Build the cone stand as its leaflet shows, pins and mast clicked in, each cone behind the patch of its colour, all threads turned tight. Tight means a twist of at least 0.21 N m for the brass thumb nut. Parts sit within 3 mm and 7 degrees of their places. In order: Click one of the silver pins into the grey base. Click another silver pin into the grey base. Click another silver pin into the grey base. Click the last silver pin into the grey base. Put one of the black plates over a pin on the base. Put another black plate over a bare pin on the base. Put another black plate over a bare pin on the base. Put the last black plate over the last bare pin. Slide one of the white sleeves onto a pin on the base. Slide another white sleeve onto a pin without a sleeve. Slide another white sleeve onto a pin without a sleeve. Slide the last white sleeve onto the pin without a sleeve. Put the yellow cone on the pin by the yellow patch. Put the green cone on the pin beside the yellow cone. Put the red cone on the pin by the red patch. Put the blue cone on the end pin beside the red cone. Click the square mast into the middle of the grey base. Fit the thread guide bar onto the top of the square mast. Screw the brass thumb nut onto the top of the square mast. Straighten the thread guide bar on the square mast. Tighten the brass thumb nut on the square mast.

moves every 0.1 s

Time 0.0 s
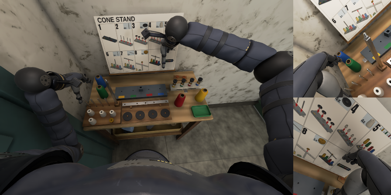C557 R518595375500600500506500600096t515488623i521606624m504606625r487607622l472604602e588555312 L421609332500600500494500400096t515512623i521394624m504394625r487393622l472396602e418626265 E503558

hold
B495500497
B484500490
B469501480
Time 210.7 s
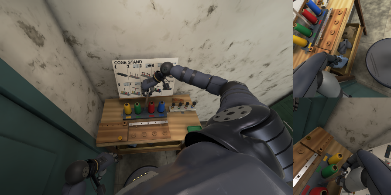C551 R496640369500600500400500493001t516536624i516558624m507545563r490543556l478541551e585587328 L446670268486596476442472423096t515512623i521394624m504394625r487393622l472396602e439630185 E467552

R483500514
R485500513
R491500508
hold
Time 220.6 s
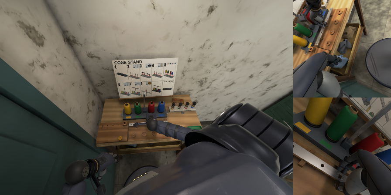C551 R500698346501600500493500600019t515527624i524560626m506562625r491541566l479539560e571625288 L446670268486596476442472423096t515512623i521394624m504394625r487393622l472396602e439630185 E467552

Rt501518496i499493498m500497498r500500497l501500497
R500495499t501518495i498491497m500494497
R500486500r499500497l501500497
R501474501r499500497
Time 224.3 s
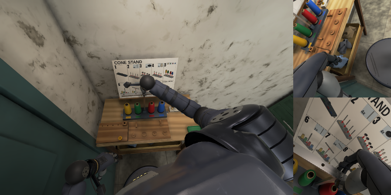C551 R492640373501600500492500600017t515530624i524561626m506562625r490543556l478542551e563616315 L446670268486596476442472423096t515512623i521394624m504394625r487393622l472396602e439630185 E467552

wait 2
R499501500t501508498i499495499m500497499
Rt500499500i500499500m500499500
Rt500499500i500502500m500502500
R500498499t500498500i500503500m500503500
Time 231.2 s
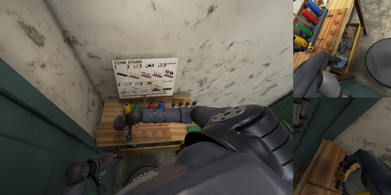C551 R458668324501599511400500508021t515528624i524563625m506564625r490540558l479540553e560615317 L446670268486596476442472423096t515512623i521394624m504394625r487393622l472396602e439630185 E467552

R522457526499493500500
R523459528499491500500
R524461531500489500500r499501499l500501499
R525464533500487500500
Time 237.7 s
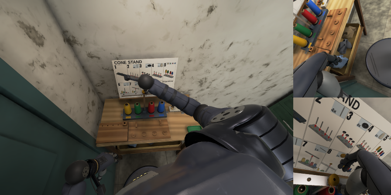C551 R495635376494599509528493596034t507522624i524571625m507571626r490540566l478540559e562614318 L446670268486596476442472423096t515512623i521394624m504394625r487393622l472396602e439630185 E467552

R489500499t508499501
R490500503t509501500
R490500506t508503500
R492500510t507505500
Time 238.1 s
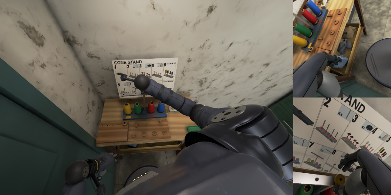C551 R491635376494599508528493596038t515518625i524571625m507571626r490540566l479539560e558615319 L446670268486596476442472423096t515512623i521394624m504394625r487393622l472396602e439630186 E467552

R497500512t504506500
R502500512t502506499
R506500510t500505499
R509500507t498504499
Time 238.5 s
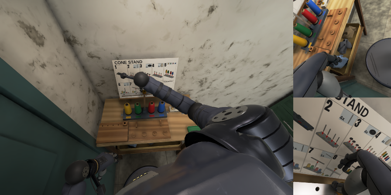C551 R491635380494599508528494596034t521522624i524571625m507571626r490540566l479539560e557614320 L446670268486596476442472423096t515512623i521394624m504394625r487393622l472396602e439630185 E467552

R511500505t496504500
R512500502t493503500
R513500498t490502500
R512501493t489498500
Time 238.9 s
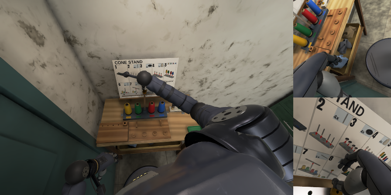C551 R495635382494599509528493596027t522529624i524571625m507571626r490540566l479539560e560613319 L446670268486596476442472423096t515512623i521394624m504394625r487393622l472396602e440630185 E467552

R510502489t489495500
R505502487t490490501
R499502486t494488501
R494502488t498488502
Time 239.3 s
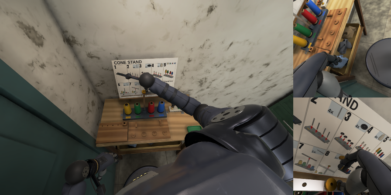C551 R496635378494599509528493596030t509526623i524571625m507571626r490540566l479539560e562614317 L446670268486596476442472423096t515512623i521394624m504394625r487393622l472396602e439630185 E467552

R491501491t501491501
R489500494t504494501
R489500498t505497501
R490500502t505501500
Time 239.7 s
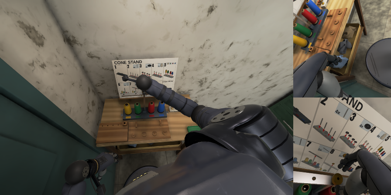C551 R493635375494599509528493596040t511516625i524571625m507571626r490540566l479539560e560615317 L446670268486596476442472423096t515512623i521394624m504394625r487393622l472396602e439630185 E467552

R491500505t505503500e492498506
R494500509t504504500
R498500511t503505500
R501500511t502507499
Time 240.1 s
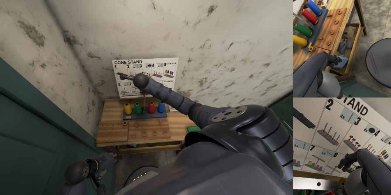C551 R490635378494599508528493596040t516516625i524571625m507571626r490540566l479539560e557614320 L446670268486596476442472423096t515512623i521394624m504394625r487393622l472396602e439630185 E467552

R505500510t500508499
R509500509t499509499
R512500507t497509499
R514500503t494508499
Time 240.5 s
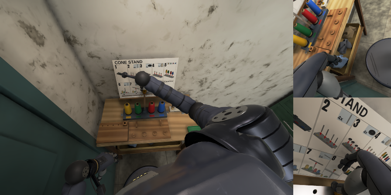C551 R492635382494599509528493596034t522522624i524571625m507571626r490540566l479539560e559613320 L446670268486596476442472423096t515512623i521394624m504394625r487393622l472396602e440630185 E467552

R514501498t491505499
R512501493t490500500
R509502489t490495500
R505502487t492491501
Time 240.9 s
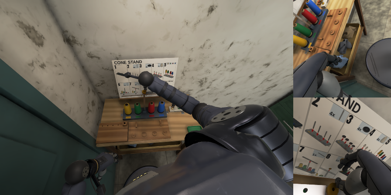C551 R496635380494599509528493596023t515533622i524571625m507571626r490540566l479539560e562613318 L446670268486596476442472423096t515512623i521394624m504394625r487393622l472396602e439630185 E467552

R500502486t495489502
R495501488t498488502
R491501490t501489502
R489500494t504493501
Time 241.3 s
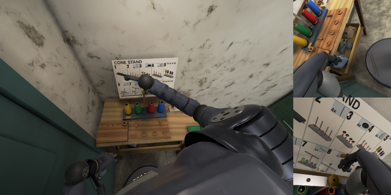C551 R495635376494599509528493596034t507522624i524571625m507571626r490540566l479539560e562614317 L446670268486596476442472423096t515512623i521394624m504394625r487393622l472396602e439630185 E467552

R488500497t506495501
Rt507499500
Rt506502500
Rt504503500
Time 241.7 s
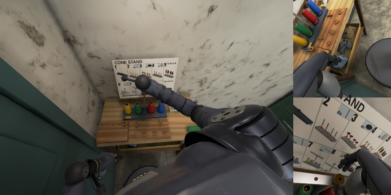C551 R492635375494599509528493596040t515517625i524571625m507571626r490540566l479539560e560615317 L446670268486596476442472423096t515512623i521394624m504394625r487393622l472396602e439630185 E467552

Rt503504500
R500500500t502505500
R496500503t501506499
R493500506t500506499
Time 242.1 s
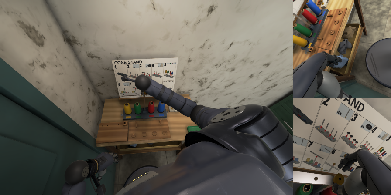C551 R492636376494599508528493596038t516518625i524571625m507571626r490540566l479539560e559615318 L446670268486596476442472423096t515512623i521394624m504394625r487393622l472396602e439630186 E467552

R493500509t501507499
R496500512t501508499
R501500513t501509499e500495506
R506500512t499509499
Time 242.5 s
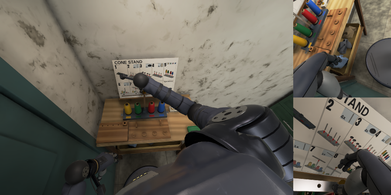C551 R490636379494599508528494596037t518520625i524571625m507571626r490540566l479539560e557614320 L446670268486596476442472423096t515512623i521394624m504394625r487393622l472396602e440630185 E467552

R509500509t498508499
R512500506t496507499
R514501502t494504499
R514501498t492501500
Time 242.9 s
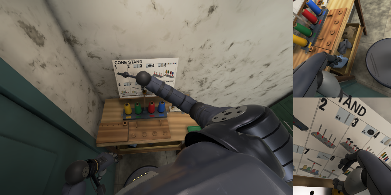C551 R493635382494599509528493596027t520530623i524571625m507571626r490540566l479539560e560613320 L446670268486596476442472423096t515512623i521394624m504394625r487393622l472396602e440630185 E467552

R511501493t492497500
R508502490t492493501
R504502488t494490501
R500502487t496488502
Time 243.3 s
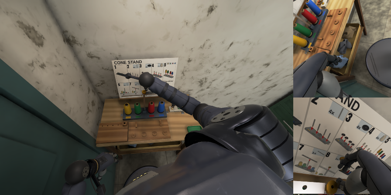C551 R496635380494599509528493596023t513533622i524571625m507571626r490540566l479539560e562613318 L446670268486596476442472423096t515512623i521394624m504394625r487393622l472396602e439630185 E467552

R495501488t499486502
R491501490t502487502
R488500493t504490502
R487500497t506494501
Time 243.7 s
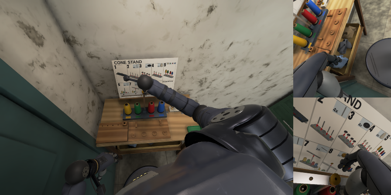C551 R494636375494599509528493596039t510517624i524571625m507571626r490540566l479539560e561615317 L446670268486596476442472423096t515512623i521394624m504394625r487393622l472396602e439630185 E467552

R489500502t506499501
R492501506t504504500
R495501508t502506500
R497500510t500507499
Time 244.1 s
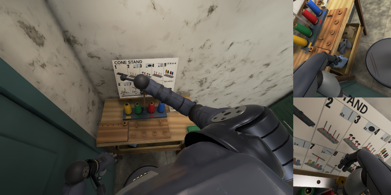C551 R490636377494599508528493596040t516516625i524571625m507571626r490540566l479539560e557615318 L446670268486596476442472423096t515512623i521394624m504394625r487393622l472396602e439630185 E467552

R501500511t500508499
R505500511t499509499
R509500510t498510498
R512500507t496510498e510495502
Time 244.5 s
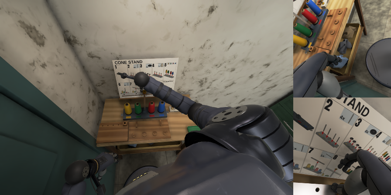C551 R491636381494599508528494596038t519518625i524571625m507571626r490540566l479539560e557614320 L446670268486596476442472423096t515512623i521394624m504394625r487393622l472396602e440630185 E467552

R514500502t495508498
R515500498t492506499
R513500493t490502500
R510501489t491496501
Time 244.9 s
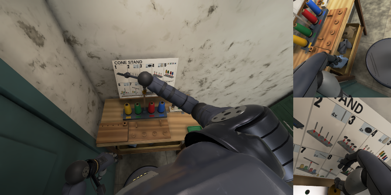C551 R495636381494599509528493596024t517532622i524571625m507571626r490540566l479539560e561613319 L446670268486596476442472423096t515512623i521394624m504394625r487393622l472396602e439630185 E467552

R504502488t493492501
R500502487t496490502
R495501489t499489502
R491501490t501489502
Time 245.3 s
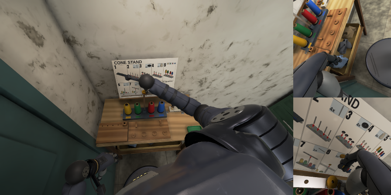C551 R496636377494599509528493596029t509527623i524571625m507571626r490540566l479539560e563614317 L446670268486596476442472423096t515512623i521394624m504394625r487393622l472396602e439630185 E467552

R488500493t504491501
R488500496t507493501
R492500499t508497500
Rt506501500
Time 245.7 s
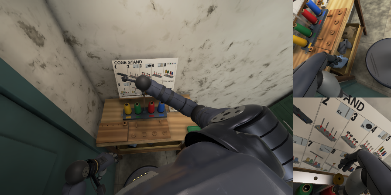C551 R492636375494599509528493596040t513517625i524571625m507571626r490540566l479539560e560615317 L446670268486596476442472423096t515512623i521394624m504394625r487393622l472396602e439630185 E467552

Rt504503500
Rt503504500
R501500500t502505500
Rt501505500
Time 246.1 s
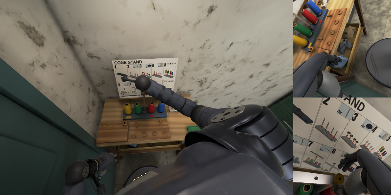C551 R492636375494599508528493596038t517518625i524571625m507571626r490540566l479539560e559615317 L446670268486596476442472423096t515512623i521394624m504394625r487393622l472396602e439630185 E467552

R497500502t500506500
R493500504t500507499
R492500508t500507499
R495500511t500507499
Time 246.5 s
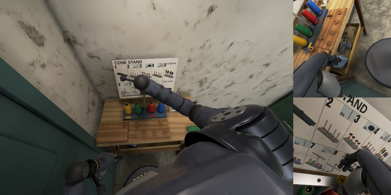C551 R490636376494599508528494596036t516520625i524571625m507571626r490540566l479539560e557615318 L446670268486596476442472423096t515512623i521394624m504394625r487393622l472396602e439630185 E467552

R499500512
R503500513t499507499
R508500512t498507499
R511500509t497506499
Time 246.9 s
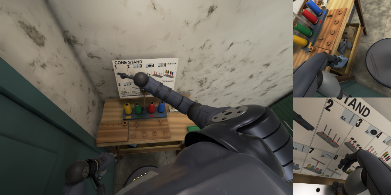C551 R491636381494599508528494596033t518523624i524571625m507571626r490540566l479539560e557614320 L446670268486596476442472423096t515512623i521394624m504394625r487393622l472396602e440630185 E467552

R514500504t496505499
R515501499t494502499
R514501494t493498500e515498498
R511501490t493495501
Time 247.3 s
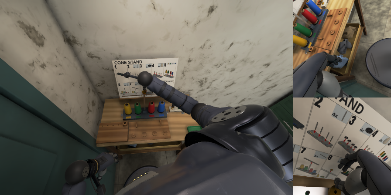C551 R495636382494599509528493596025t518531623i524571625m507571626r490540566l479539560e561613319 L446670268486596476442472423096t515512623i521394624m504394625r487393622l472396602e439630185 E467552

R506501488t494492501
R502501486t496490502
R497501486t498488502
R493501488t501488502
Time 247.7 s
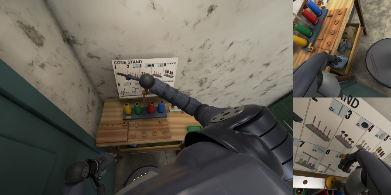C551 R497636377494599509528493596032t510524624i524571625m507571626r490540566l479539560e563614317 L446670268486596476442472423096t515512623i521394624m504394625r487393622l472396602e439630185 E467552

R489501492t503492501
R487501496t505496500
R490500499t505499500
Rt503503500
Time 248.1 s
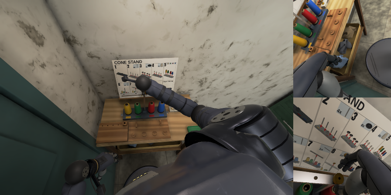C551 R492636375494599509528493596039t514517625i524571625m507571626r490540566l479539560e560615317 L446670268486596476442472423096t515512623i521394624m504394625r487393622l472396602e439630185 E467552

Rt501505500
hold
Rt500505500
R500501498t500505499i500498500m500497499
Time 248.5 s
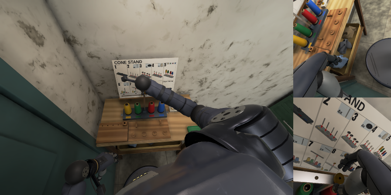C551 R492636375494599509528493596037t515519625i524571625m507571626r490540566l479539560e559615318 L446670268486596476442472423096t515512623i521394624m504394625r487393622l472396602e439630185 E467552

R499501494t501512498i499495499m500494498r500501498l500500498
R498501493500493499500t501518496i499492498m499492497r500500497
R499501497501481498500t500501500i500501500m500502500r500500501l500500501
R501500500502467497500m500504502r500500502e538481504
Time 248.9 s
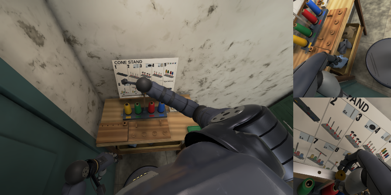C551 R492636373495600508520493598022t516529623i523565624m506566624r490540564l479539558e563614317 L446670268486596476442472423096t515512623i521394624m504394625r487393622l472396602e439630185 E467552

R501500500502455497500t499495501i500505501m500504502
R501500500502449496500i500502501
R501500500503447496500
R500500500503449497500
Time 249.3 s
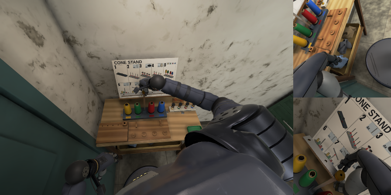C551 R492637372496600508447491584032t515523624i524571626m506570626r490540566l479539560e582600320 L446670268486596476442472423096t515512623i521394624m504394625r487393622l472396602e439630185 E467552

R499499500502453497500e523457517
R500499500502457497500
R501499501502459497500
R501499502502459497500t500501500
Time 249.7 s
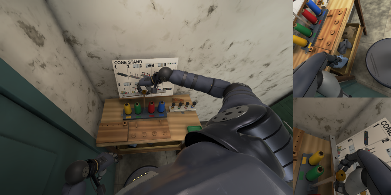C551 R492637372496600509406493534033t517523625i524570626m506570626r490540566l479539560e588586326 L446670268486596476442472423096t515512623i521394624m504394625r487393622l472396602e439630185 E467552

R500499502502458497500
R500499503502456497500t495501499i500499499m500500499
R500499504502455497500t491501499
R499499505502459498500t490500500
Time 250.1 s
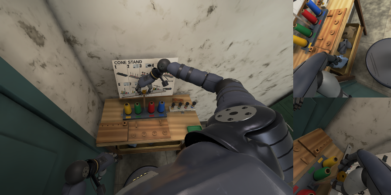C551 R492637372495600508404498472029t527525624i524569625m506570625r490540566l479539560e580586333 L446670268486596476442472423096t515512623i521394624m504394625r487393622l472396602e439630186 E467552

R499498506502467498500
R498499507502481499500t484496501
Rt490498500
Rt499499500
